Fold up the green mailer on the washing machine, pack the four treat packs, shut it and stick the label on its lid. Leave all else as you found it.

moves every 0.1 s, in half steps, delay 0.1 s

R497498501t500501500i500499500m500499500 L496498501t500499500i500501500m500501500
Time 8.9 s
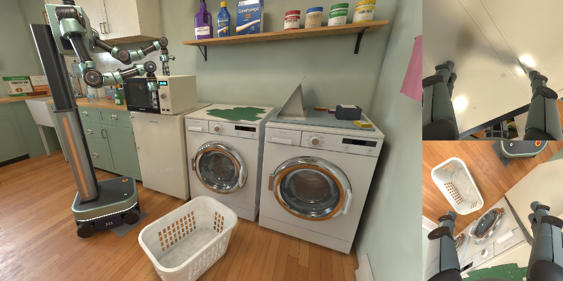C520 R406552571500600500460500592126t500425646i512574647m488574647e334507539 L408507674500600500540500408126t500575645i512426647m488426647e334473657

R497510509502502494500t500509500i500491500m500491500 L496486507492504487500t500491500i500509500m500509500
R495530522504506487500t500512500i500488500m500488500 L494466519482508466500t500488500i500512500m500512500
R492542531506508483500t500511500i500489500m500489500 L489456526475510454500t500489500i500511500m500511500
R491552541507510479500t500508499i500490499m500490499 L486456535481514449500t500492500i500511500m500511500
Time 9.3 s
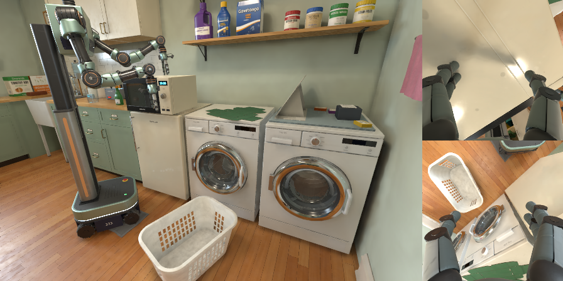C520 R406557574506600502463500593111t500435646i512564647m488564647e331508540 L408502676516598491535486407112t500565646i512436647m488436647e331478659

R492572554509514472500t500507500i500489500m500489500 L486464548497514451500t500493500i500511500m500511500
R494580557511516468500t500506500i500489500m500489500 L491478546508510463500t500494500i500511500m500511500
R492572550510514470500t500506500i500488500m500488500 L496490524t500494500i500511500m500511500
R495550534508510477500t500507500i500489500m500489500 Lt500494500i500511500m500511500
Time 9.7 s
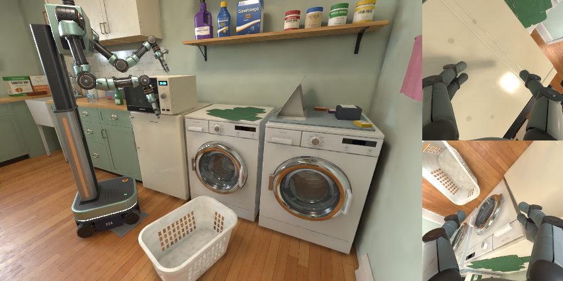C520 R405572585526596507473500596091t500443646i512551647m488551647e318511548 L407496685544589486520475405091t500557646i512449647m488449647e321488666

R499522515t500508500i500489500m500489500 L501498498500500500500t500493500i500511500m500511500
Rt500508500i500490500m500490500 L499498497t500492500i500511500m500511500
Rt500509500i500495500m500495500 Lt500491500i500505500m500505500
Rt500509500i500496500m500496500 Lt500491500i500505500m500505500
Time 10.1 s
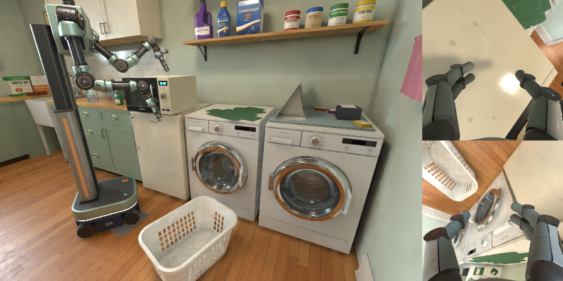C520 R405577588533594508476500597069t500452646i512539647m488539647e313511552 L407496685545589486520475405070t500549646i512461647m488461647e320489667

Rt500509500 Lt500491500
Rt500500499i500496500m500496500 Lt500502500i500502500m500502500
R496498499t500507499i500491499m500491499 L496496499t500493499i500508499m500508499
Rt500502500i500499500m500499500 L494496498t500499500i500501500m500501500
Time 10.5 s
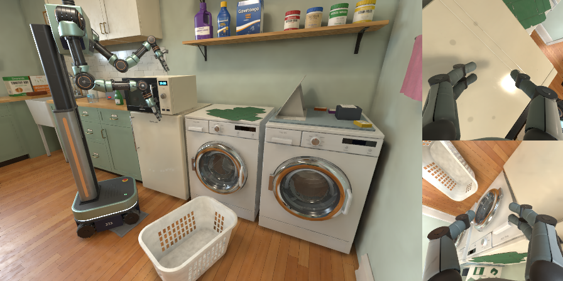C520 R405577588533594508476500597059t500459645i512535647m488535647e313511552 L407495685544589486520475405061t500542646i512464647m488464647e320489667

R498496499t500511499i500495499m500495499 Lt500490499i500506499m500506499
R498496499t500501500i500504500m500504500 Lt500498500i500497500m500497500
L498498499
hold
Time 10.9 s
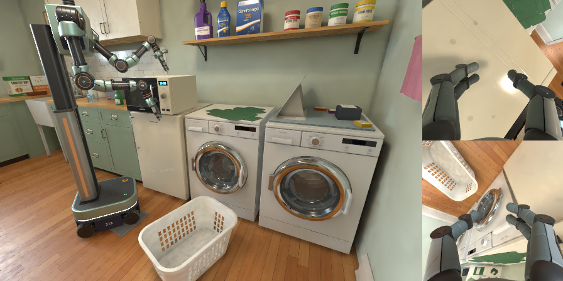C520 R405577588533594509476500597049t500466645i512533646m488533646e313511552 L406495684544589486520475405051t500536646i512467646m488467646e320489667

B502499497
B506498490
B511497481
B517495471
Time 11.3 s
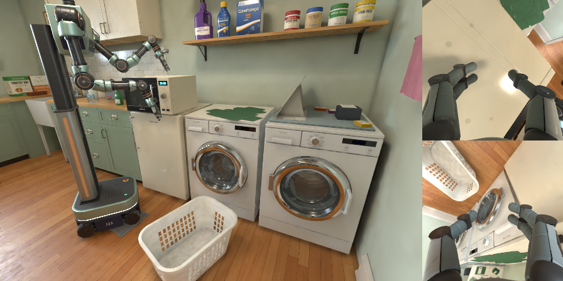C520 R406577586534594508478500597054t500464645i512535646m488535646e313511551 L409495682544588485518475405054t500537646i512465646m488465646e322489666

B522493462
B526491454
B530489447
B535487440
